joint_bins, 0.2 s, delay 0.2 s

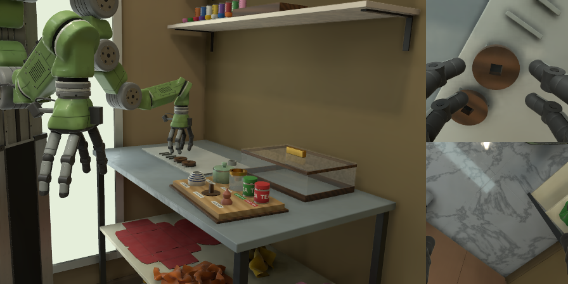R joints 36 -41 73 84 110 159 -16, 323 -372 209, 0 0 -100, 0 100 0, 126, tips 18 -74 147, 18 74 147, -18 74 147, -18 -74 147. L joints 64 4 22 73 137 123 -33, 266 580 65, 0 0 -100, 28 96 0, 58, tips 18 37 146, 18 -37 147, -18 -37 146, -18 38 146. Torso joints 840. Base. Camera 706 -1048 429, -18 96 -19, 98 19 3

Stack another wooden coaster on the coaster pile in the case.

128 128 128 128 128 128 128 255 128 128 128 128 128 128 128 128 128 128 128 128 127 129 124 126 132 121 132 117 128 128 128 128 128 128 128 128 128 128 128 128 128 128 128 128
